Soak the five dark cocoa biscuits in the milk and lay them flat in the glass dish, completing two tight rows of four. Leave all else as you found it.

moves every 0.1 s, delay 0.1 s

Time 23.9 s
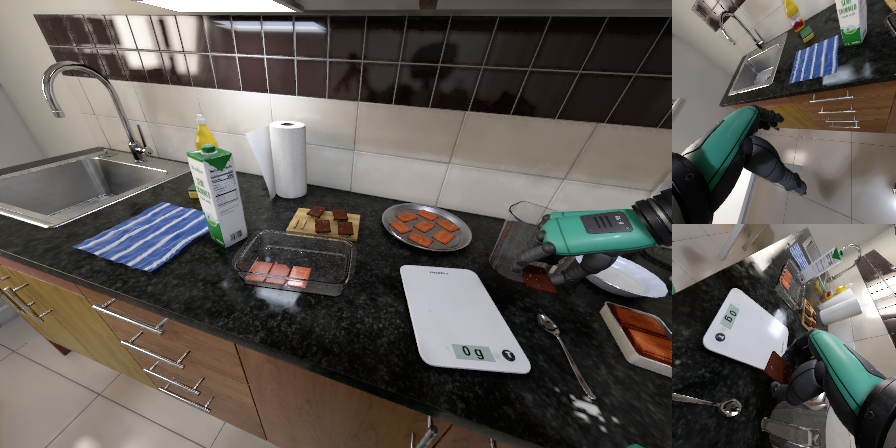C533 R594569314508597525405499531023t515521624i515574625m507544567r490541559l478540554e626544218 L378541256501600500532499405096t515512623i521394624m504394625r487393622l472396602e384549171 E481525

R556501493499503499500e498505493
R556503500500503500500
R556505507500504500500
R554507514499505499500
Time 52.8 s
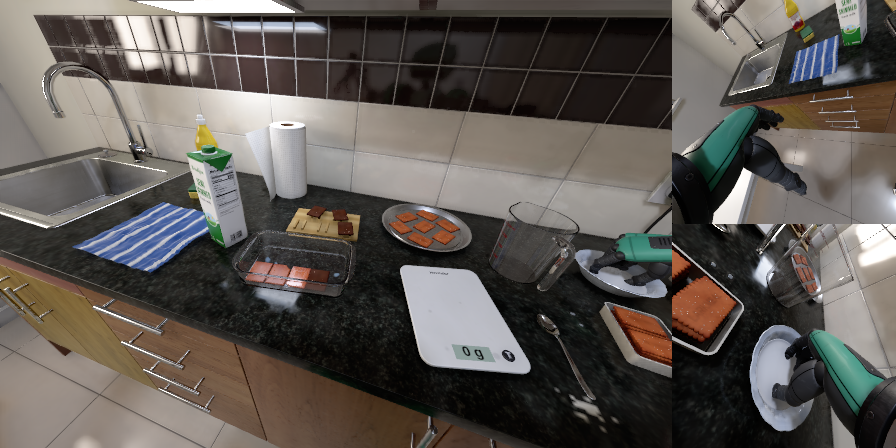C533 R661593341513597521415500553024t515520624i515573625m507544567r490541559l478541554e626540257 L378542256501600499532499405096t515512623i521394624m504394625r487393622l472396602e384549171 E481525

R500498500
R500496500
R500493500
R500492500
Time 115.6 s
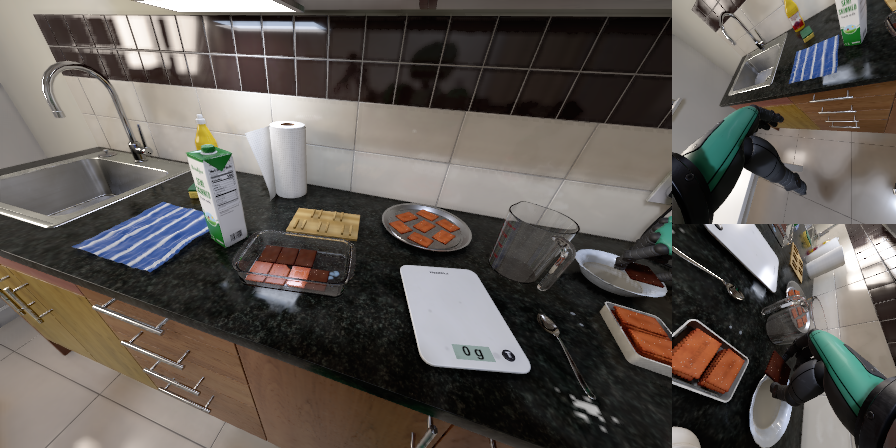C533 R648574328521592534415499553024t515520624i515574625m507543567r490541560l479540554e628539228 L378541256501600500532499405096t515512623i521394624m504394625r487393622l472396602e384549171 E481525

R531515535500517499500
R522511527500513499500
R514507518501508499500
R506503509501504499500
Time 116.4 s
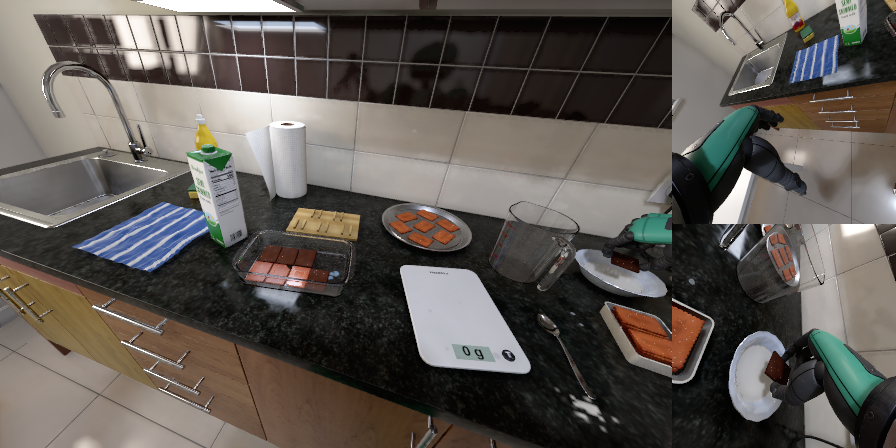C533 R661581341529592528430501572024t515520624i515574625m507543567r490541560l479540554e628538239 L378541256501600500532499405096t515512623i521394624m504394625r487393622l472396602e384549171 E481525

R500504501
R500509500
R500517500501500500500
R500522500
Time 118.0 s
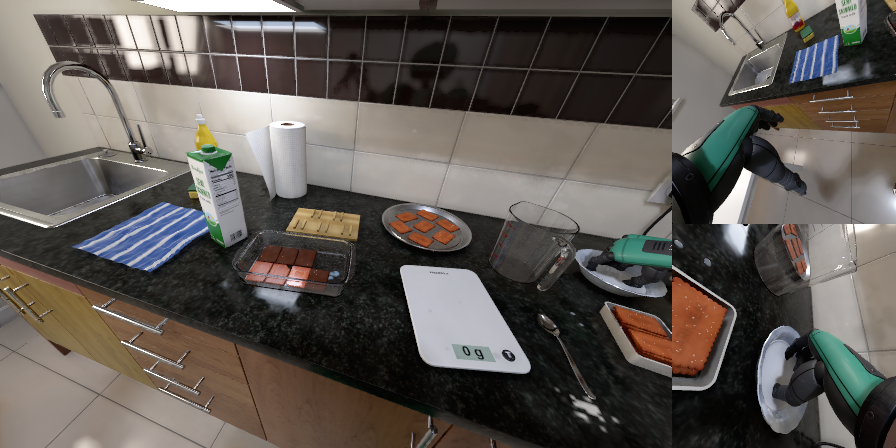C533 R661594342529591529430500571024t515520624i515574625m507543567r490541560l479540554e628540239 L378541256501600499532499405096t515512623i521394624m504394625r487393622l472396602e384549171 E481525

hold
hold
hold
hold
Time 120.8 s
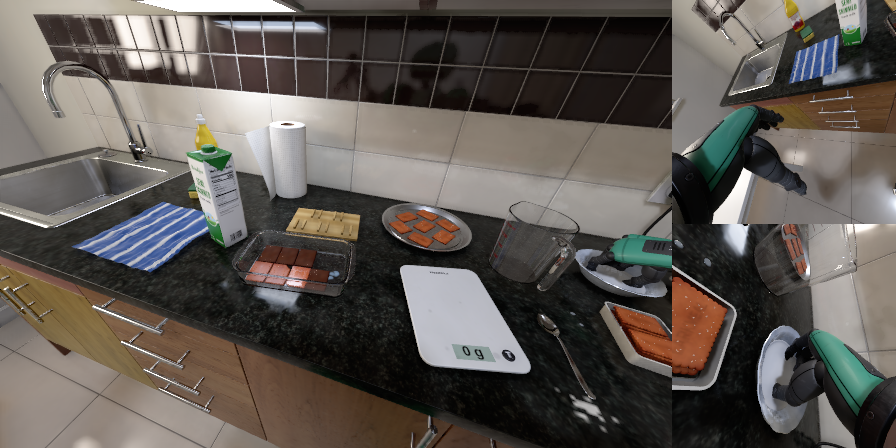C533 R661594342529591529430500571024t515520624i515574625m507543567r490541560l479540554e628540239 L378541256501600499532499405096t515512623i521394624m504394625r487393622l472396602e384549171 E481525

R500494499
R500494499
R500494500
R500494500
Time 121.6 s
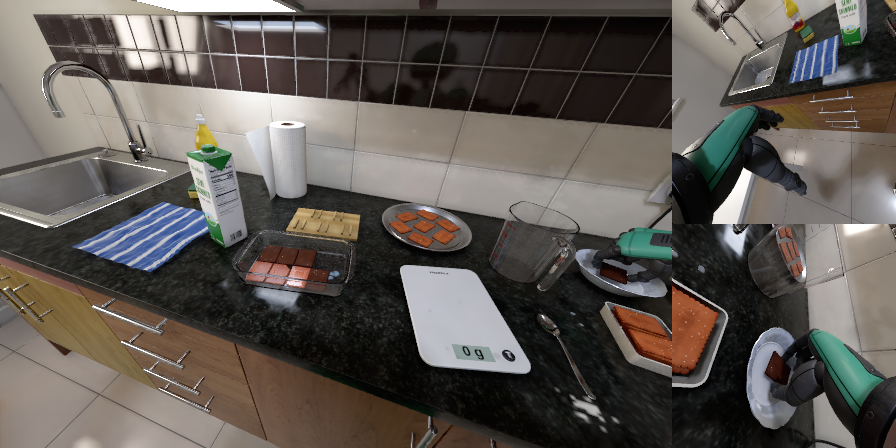C533 R661589341529591529430500572024t515520624i515574625m507543567r490541560l479540554e628539239 L378541256501600499532499405096t515512623i521394624m504394625r487393622l472396602e384549171 E481525

R500494500
R500494500
R500493500
R500493500
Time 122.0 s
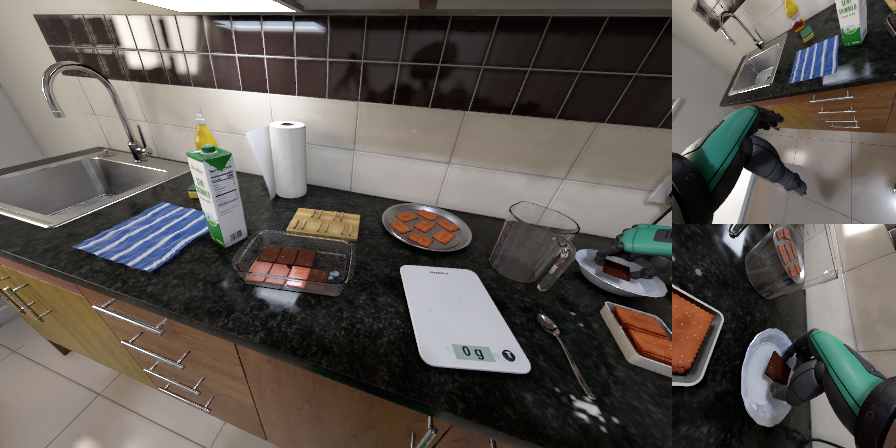C533 R661586341529591529430500571024t515520624i515574625m507543567r490541560l479540554e628539239 L378541256501600499532499405096t515512623i521394624m504394625r487393622l472396602e384549171 E481525

R500493500
R500494500
R499493499
R498491497500499500500
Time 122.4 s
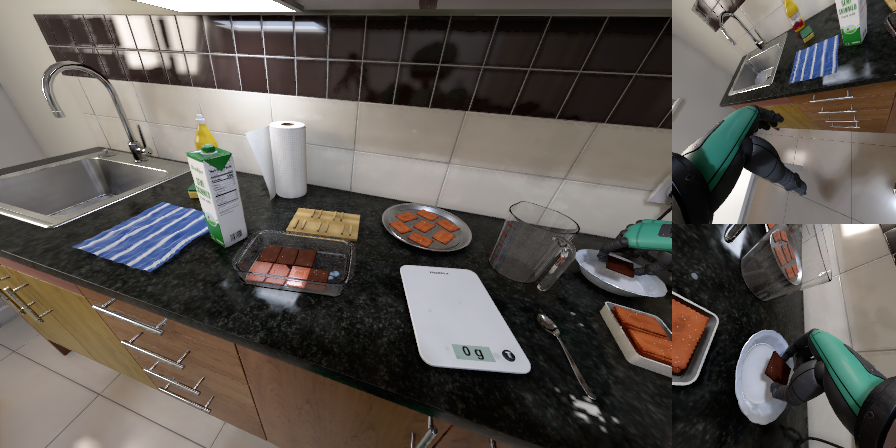C533 R661584342529591529430500572024t515520624i515574625m507543567r490541560l479540554e628539239 L378541256501600499532499405096t515512623i521394624m504394625r487393622l472396602e384549171 E481525

R494487490500496500500
R489482481500492500500
R482480470501487500500
R475482464501483500500
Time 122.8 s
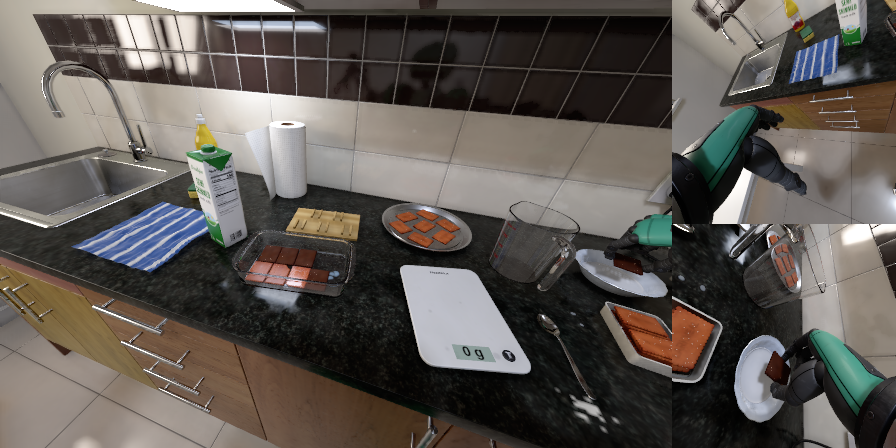C533 R657578336527591531425500566024t515520624i515574625m507543567r490541560l479540554e628538232 L378541256501600499532499405096t515512623i521394624m504394625r487393622l472396602e384549171 E481525

R469485462501481500500
R466488464501480500500
R463491468501480500500
R460493471500480500500
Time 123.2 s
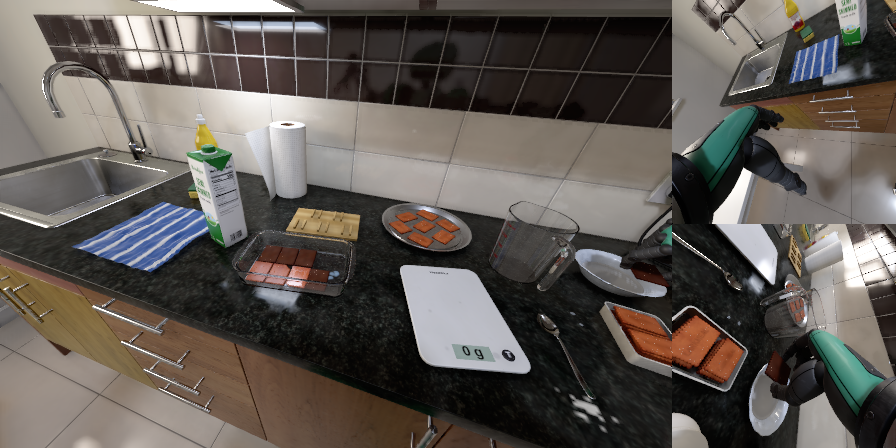C533 R646572323519590538412499547024t515520624i515574625m507543567r490541559l479540554e627539222 L378541256501600499532499405096t515512623i521394624m504394625r487393622l472396602e384549171 E481525

R455494474500480501500
R451495478501481501500
R447497485501482501500
R444498491501483501500
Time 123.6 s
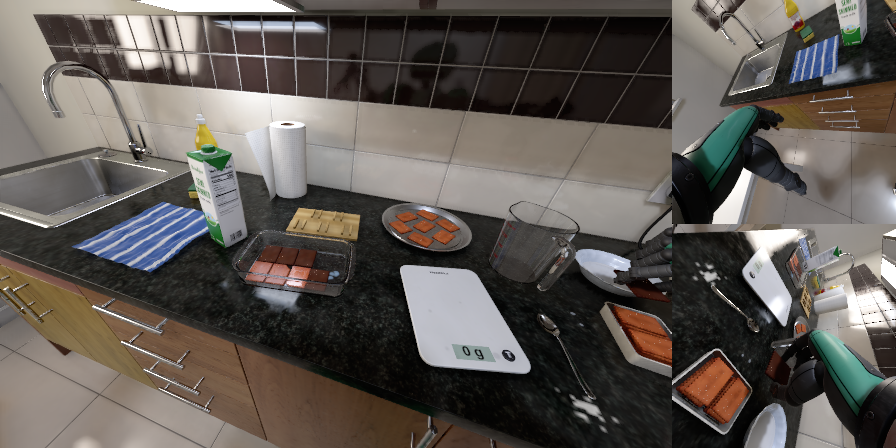C533 R628570313508590544402499521024t515520624i515574625m507543567r490541559l479540554e624541213 L378541256501600499532499405096t515512623i521394624m504394625r487393622l472396602e384549171 E481525

R443500497501485501500
R443501502501487502500
R443502507501490502500
R444503511501492502500
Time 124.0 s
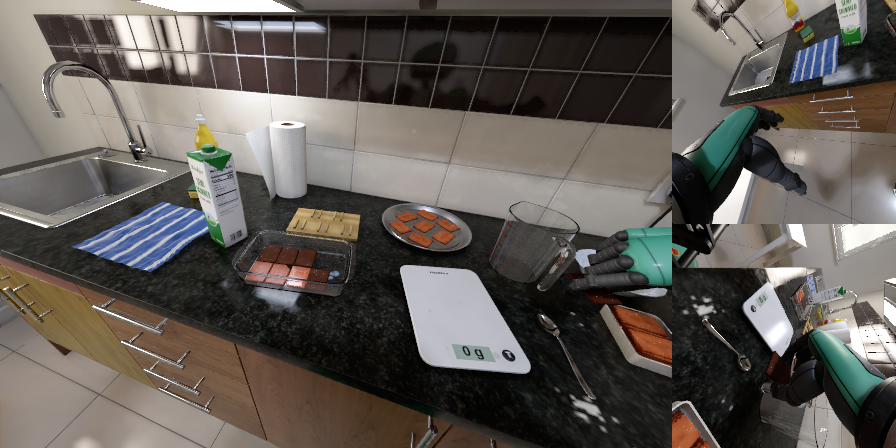C533 R602569311497589546400498498024t515520624i515574625m507543567r490541559l479540554e624543213 L378541256501600499532499405096t515512623i521394624m504394625r487393622l472396602e384549171 E481525

R445503514501494501500
R446503516501495501500
R447504519501497502500
R447505521502498502500
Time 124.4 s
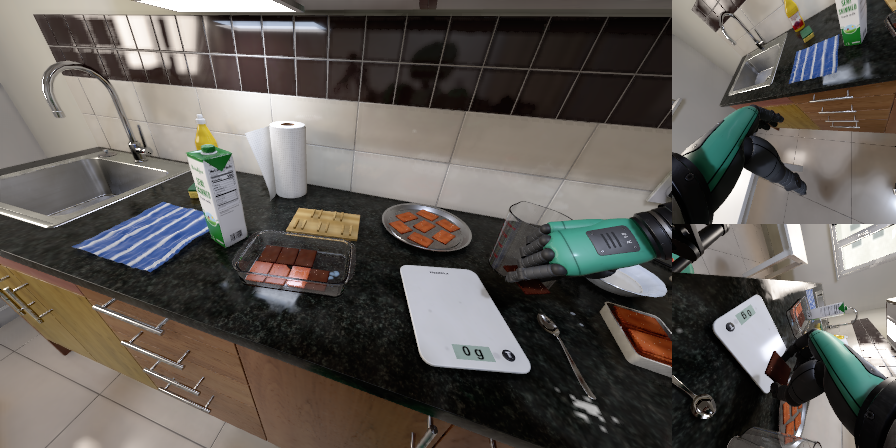C533 R579571317493588547401497489024t515520624i515574625m507543567r490541559l479540554e627541224 L378541256501600499532499405096t515512623i521394624m504394625r487393622l472396602e384549171 E481525

R447505522
R448504522501501501500
R448504523501502502500
R448505524502502502500
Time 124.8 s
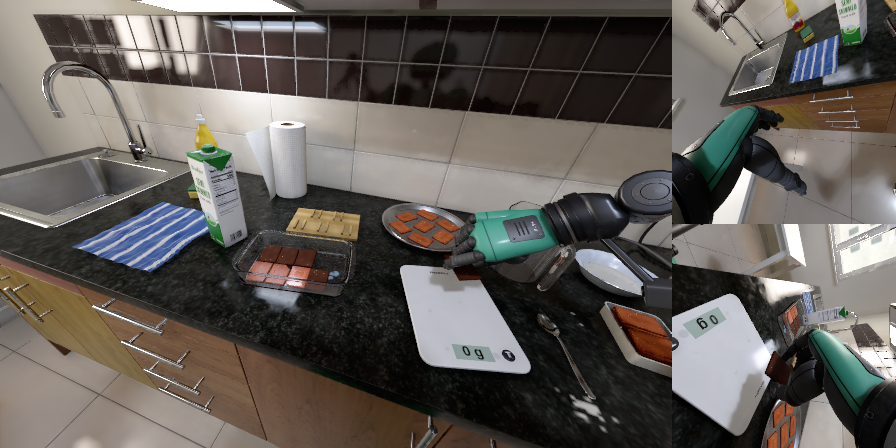C533 R557573327492588548401496489024t515520624i515574625m507543567r490541559l479540554e628538242 L378541256501600499532499405096t515512623i521394624m504394625r487393622l472396602e384549171 E481525

R448505524502503501500
R448505524501504501500
R448506524501505501500
R448506524502506501500
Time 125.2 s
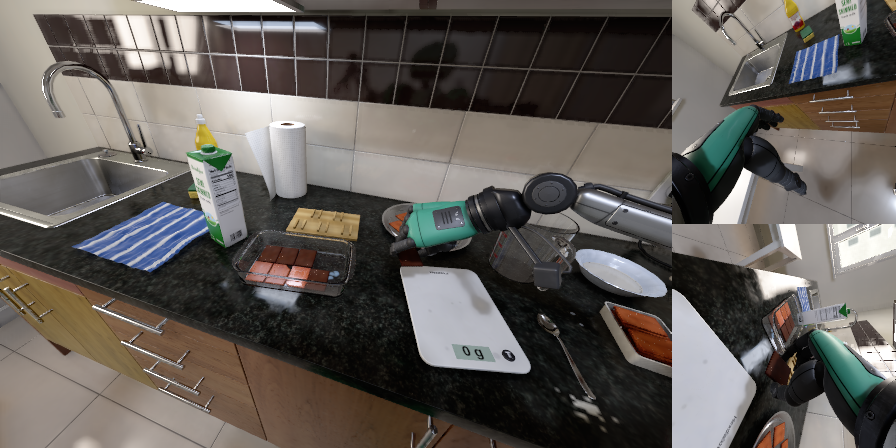C533 R536576337493587549400496494024t515520624i515574625m507543567r490541559l479540554e623539264 L378541256501600499532499405096t515512623i521394624m504394625r487393622l472396602e384549171 E481525

R447506523502507501500
R447505522501507501500e470504550
R449505521501507501500e465502547
R453505519501507501500e465502540
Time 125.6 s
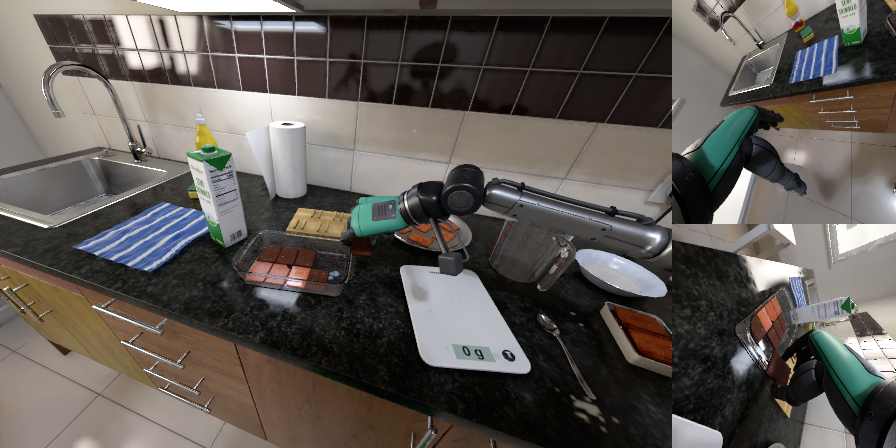C533 R517578345497586550400495502024t515520624i515574625m507543567r490541559l479540554e614541280 L378541256501600499532499405096t515512623i521394624m504394625r487393622l472396602e384549171 E481525

R465505514501506501500
R478502509
R491501505501502500500
R497500502
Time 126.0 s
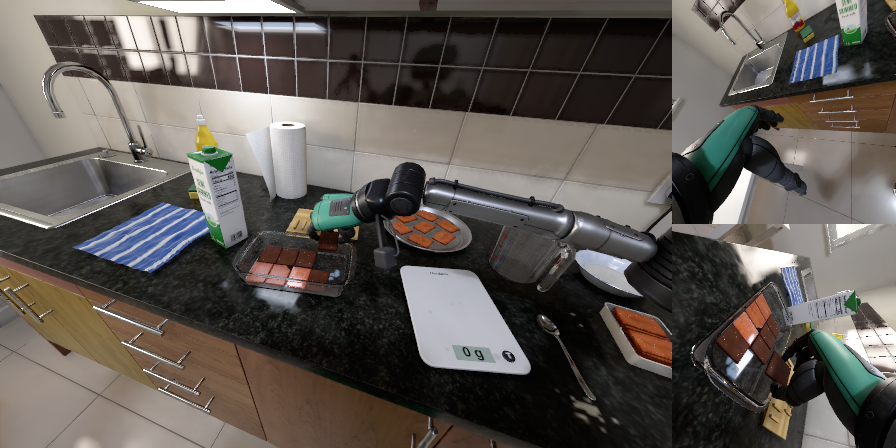C533 R501580351500586551401495510024t515520624i515574625m507543567r490541559l479540554e602542294 L378542256501600499532499405096t515512623i521394624m504394625r487393622l472396602e385549171 E481525

hold
hold
hold
hold
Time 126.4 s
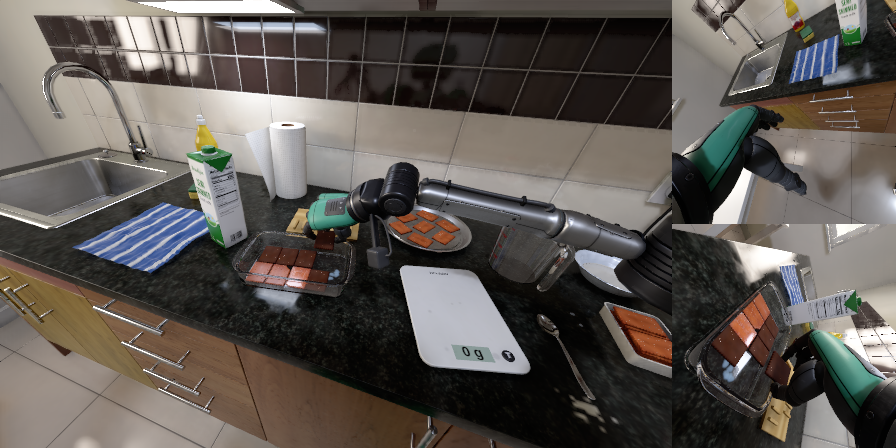C533 R501580352501586552401495511024t515520624i515574625m507543567r490541559l479540554e602542294 L378542256501600499532499405096t515512623i521394624m504394625r487393622l472396602e384549171 E481525

hold
R501505500502500501500
R500511499504501501500
R500519498507502502500
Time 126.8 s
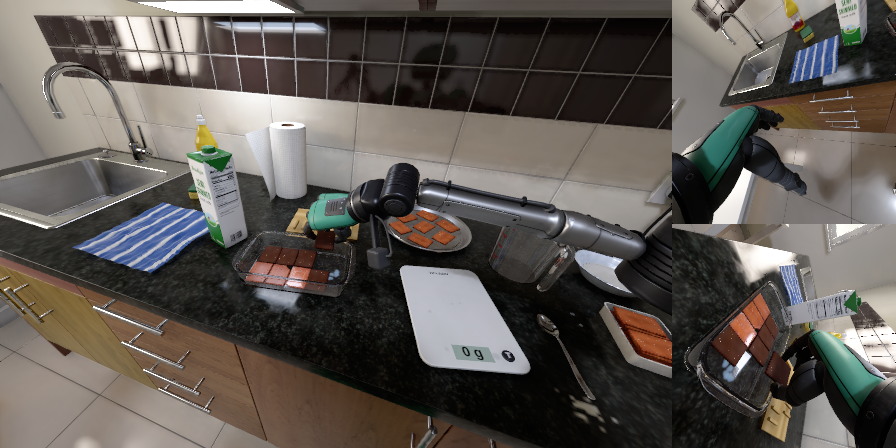C533 R501581352500585552401494511024t515520624i515574625m507543567r490541559l479540554e602543294 L378542256501600499532499405096t515512623i521394624m504394625r487393622l472396602e384549171 E481525

R500523498508501503500
R500521498507501502500
R500516499504500501500
R499512500
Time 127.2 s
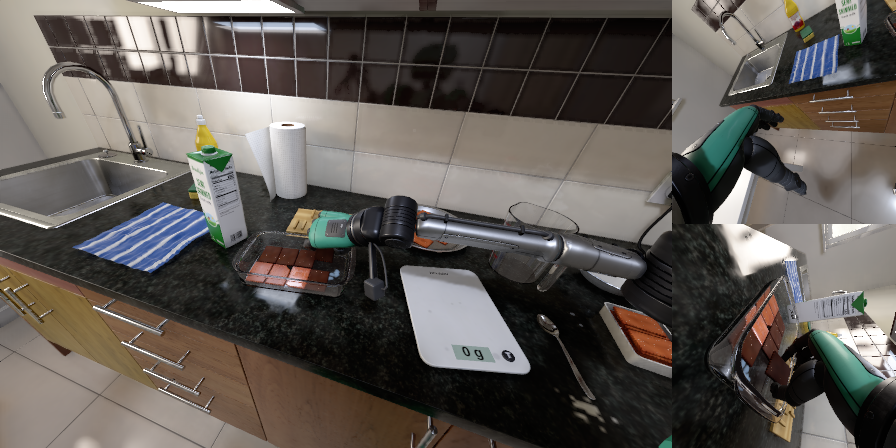C533 R501590351500579561401490512024t515520624i515574625m507543567r490541559l479540554e604547292 L378542256501600499532499405096t515512623i521394624m504394625r487393622l472396602e384549171 E481525

R500509500l500501499
R500505500t500501500i500498500l500500499
Rt500499500i500501500l500499500
Rt500498500i500501500l500499501
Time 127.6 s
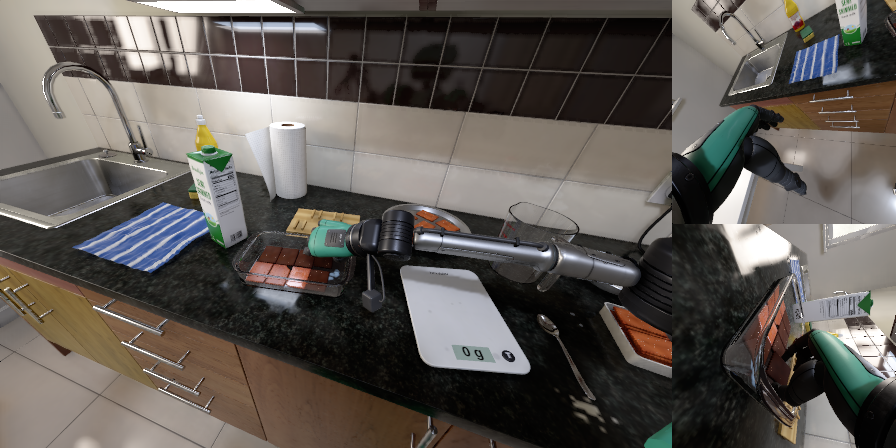C533 R501593352499579562401490511024t515520624i515574626m507543567r490541559l479540554e604548292 L378542256501600499532499405096t515512623i521394624m504394625r487393622l472396602e384549171 E481525

Rt500498500i500502500
Rt500498500i500502500
Ri500502500
Ri500502500m500500503r500500502l501500502
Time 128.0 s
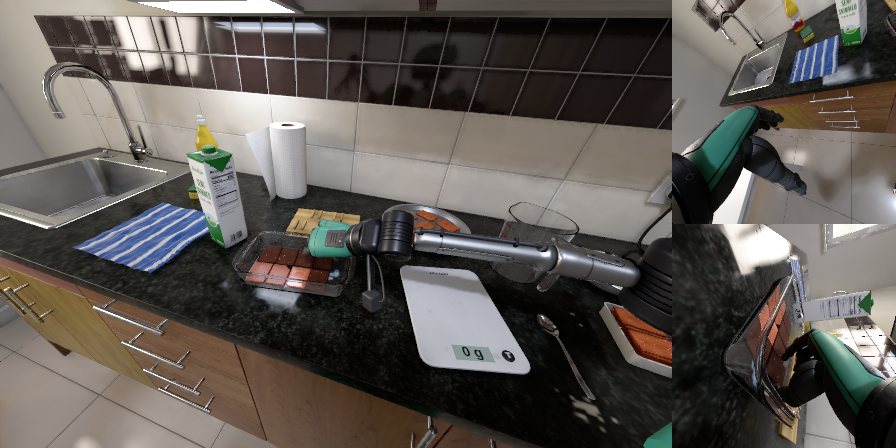C533 R501593352499579562401490511028t515517624i515576626m507543567r490541559l478539554e604548292 L378542256501600499532499405096t515512623i521394624m504394625r487393622l472396602e384549171 E481525

Rm500500505r500499505l501500504
Rt501499500m500500506
Rr500499504l500500502
Rl500500502
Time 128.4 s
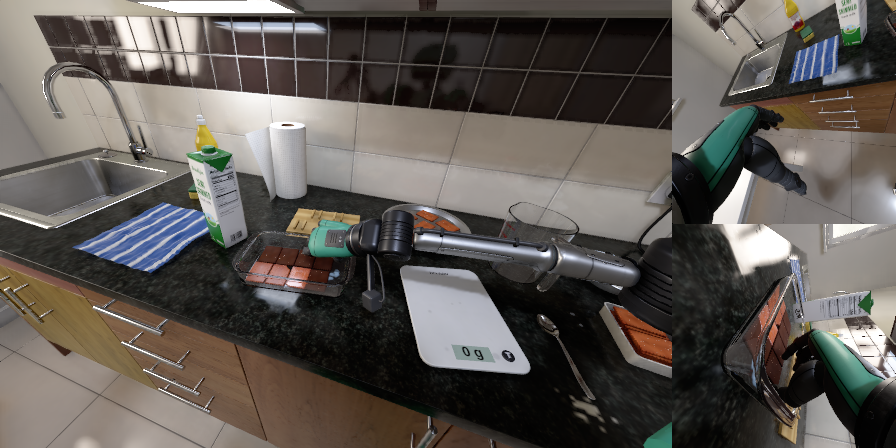C533 R501593352499579562401490511029t515517624i515578626m507543572r491540564l479539558e604548292 L378542256501600499532499405096t515512623i521394624m504394625r487393622l472396602e384549171 E481525

Rt500499500
R498499500
R496500500
R496500500
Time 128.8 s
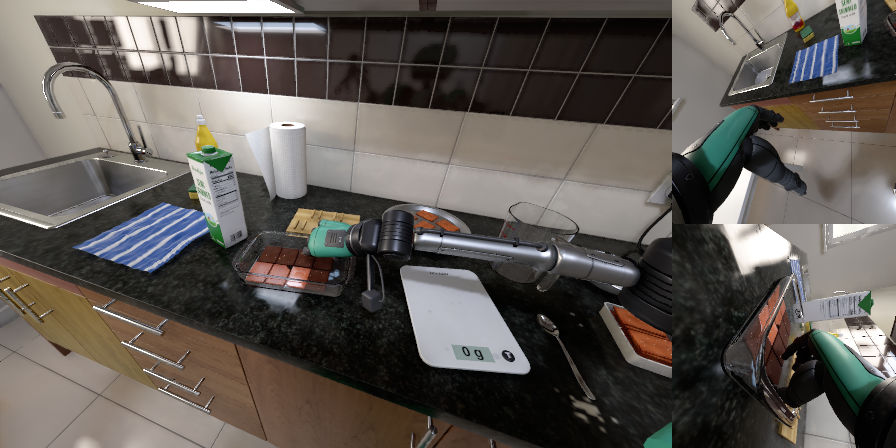C533 R500593352499579562401490511030t515516624i515578626m507543573r491540565l479539560e603548292 L378542256501600499532499405096t515512623i521394624m504394625r487393622l472396602e384549171 E481525

R496500500m499500501
hold
Rr500500501
hold
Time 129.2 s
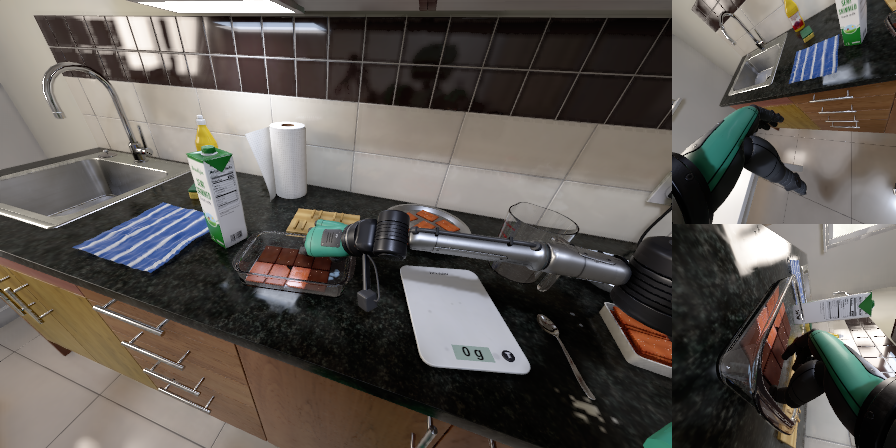C533 R499593352499579562401490511030t515516624i515578626m506543574r491540565l479539560e602549293 L378542256501600499532499405096t515512623i521394624m504394625r487393622l472396602e384549171 E481525

hold
R500492500500500499500
R500483500500500498500t500497501i500503500
R499470500500500497500t500492501i500509500e497486504
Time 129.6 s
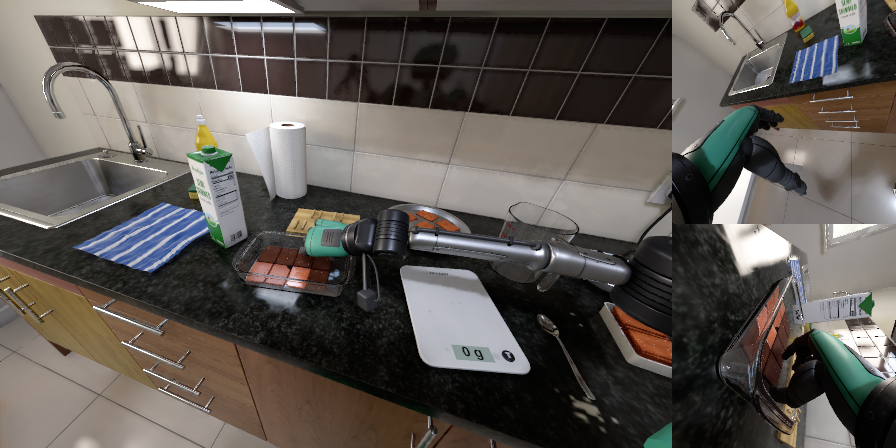C533 R499591352500579562401491511030t515516624i515578626m506543574r491540566l479539560e602547293 L378542256501600499532499405096t515512623i521394624m504394625r487393622l472396602e384549171 E481525

R499461500499500496500t500487500i500514500e497482505
R500452502493500497500t500484500i500517500
R501449503487500498500t500482499i500516499
R500447503483500499500t500484498i500514498
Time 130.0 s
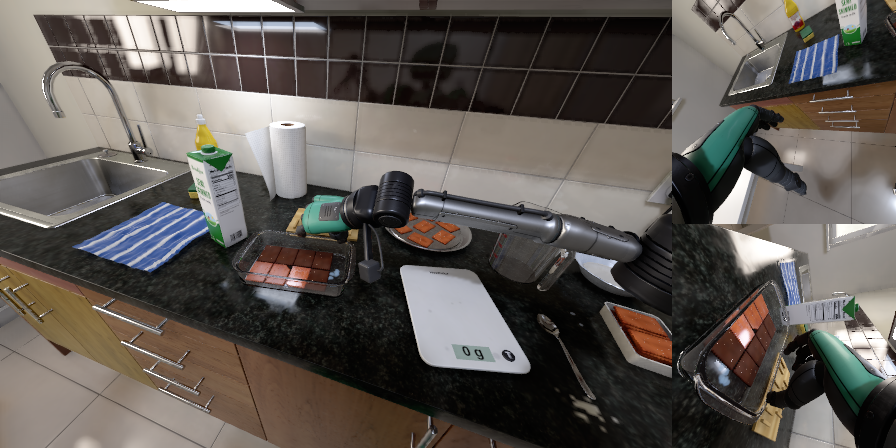C533 R499574352503583556401496512054t515500625i515595626m506543574r491540566l479539560e600539296 L378541256501600500532499405096t515512623i521394624m504394625r487393622l472396602e384549171 E481525

R500452503482500499500
R499465502484499499500
R499479501488499499500
R500491500493500500500
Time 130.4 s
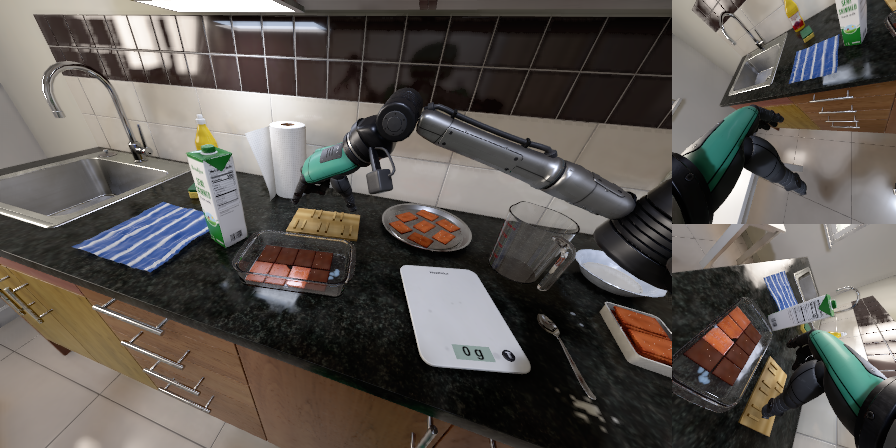C533 R499559352504593538401499512072t515488623i515606624m506543574r491540566l479539560e594535299 L378541256501600500532499405096t515512623i521394624m504394625r487393622l472396602e384549171 E481525

hold
hold
hold
hold
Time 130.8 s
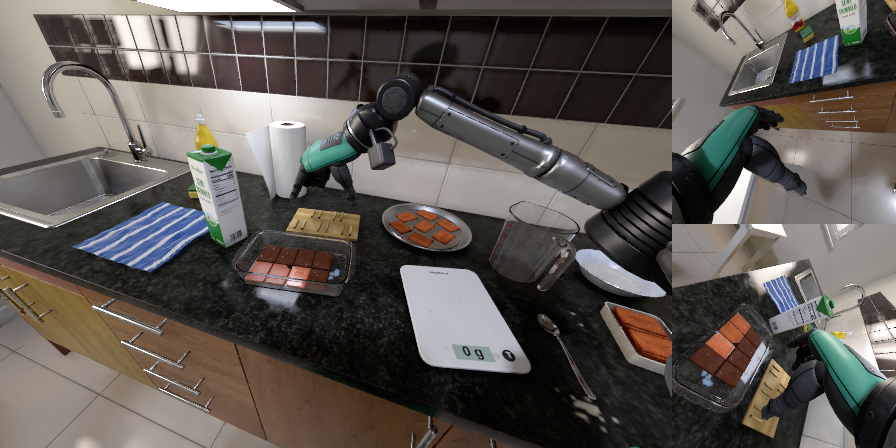C533 R499556352504595532401500512072t515488623i515606624m506543574r491540566l479539560e593534300 L378541256501600499532499405096t515512623i521394624m504394625r487393622l472396602e384549171 E481525

hold
R500500501
hold
hold
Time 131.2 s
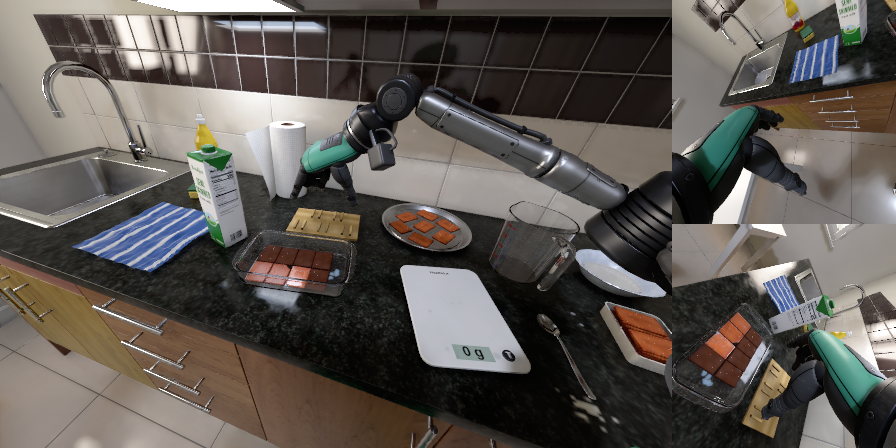C533 R499556352504595532401500512072t515488623i515606624m506543574r491540566l479539560e593534300 L378541256501600499532499405096t515512623i521394624m504394625r487393622l472396602e384549171 E481525

hold
R500500500
hold
hold
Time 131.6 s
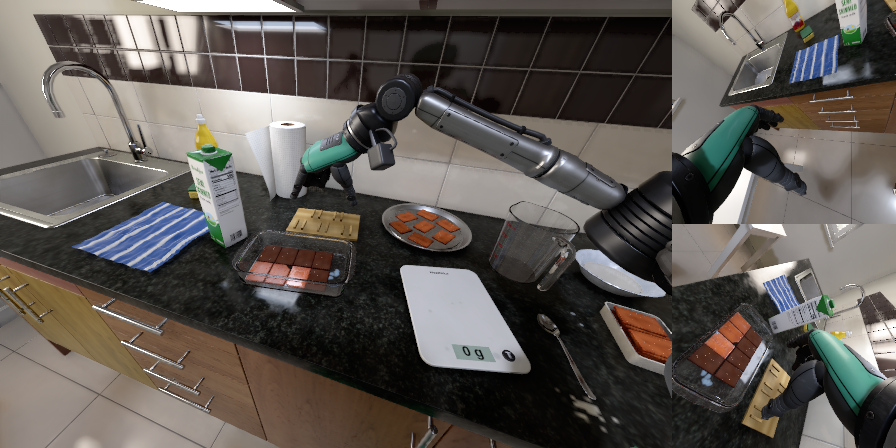C533 R499556352504595532401500512072t515488623i515606624m506543574r491540566l479539560e593534300 L378541256501600499532499405096t515512623i521394624m504394625r487393622l472396602e384549171 E481525

hold
hold
hold
hold
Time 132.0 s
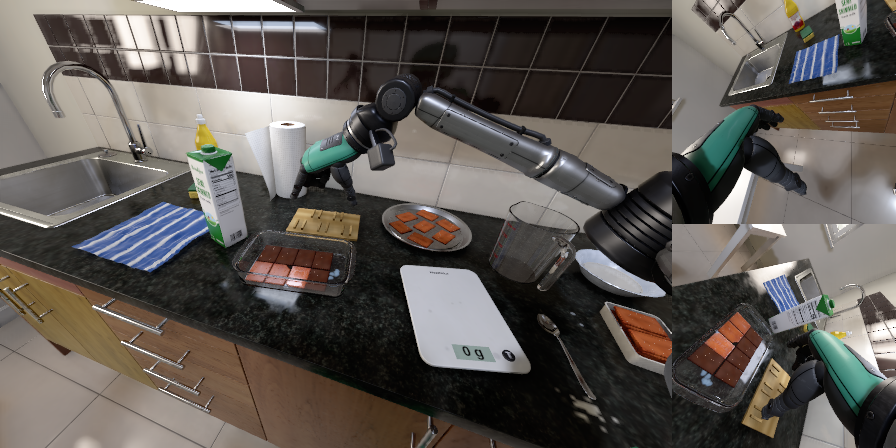C533 R499557352504595532401500512072t515488623i515606624m506543574r491540566l479539560e593534300 L378541256501600499532499405096t515512623i521394624m504394625r487393622l472396602e384549171 E481525

hold
hold
hold
hold
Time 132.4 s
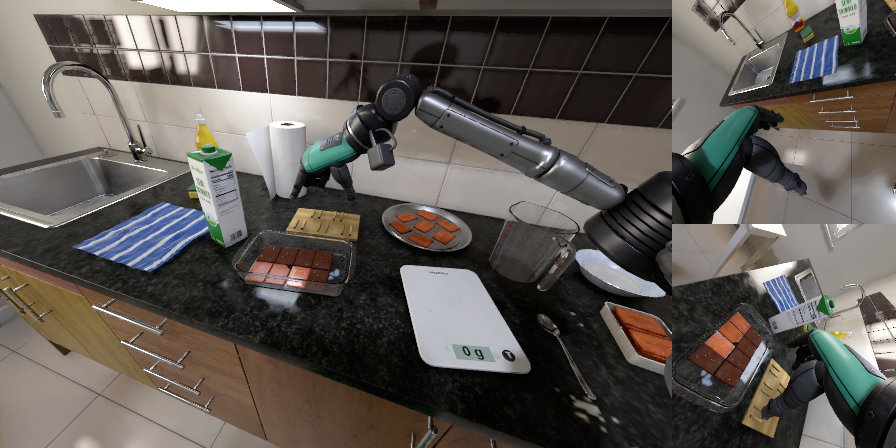C533 R499557352504595532401500512072t515488623i515606624m506543574r491540566l479539560e593534300 L378541256501600499532499405096t515512623i521394624m504394625r487393622l472396602e384549171 E481525

hold
hold
hold
hold
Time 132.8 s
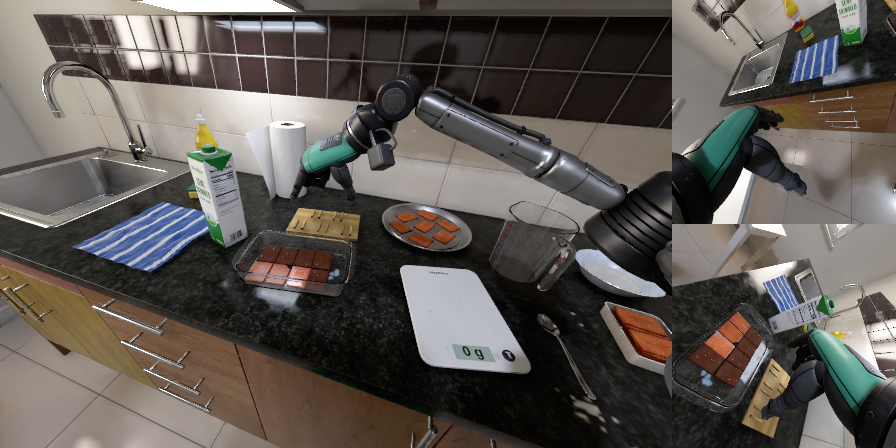C533 R499557352504595532401500512072t515488623i515606624m506543574r491540566l479539560e593534300 L378541256501600499532499405096t515512623i521394624m504394625r487393622l472396602e384549171 E481525

done
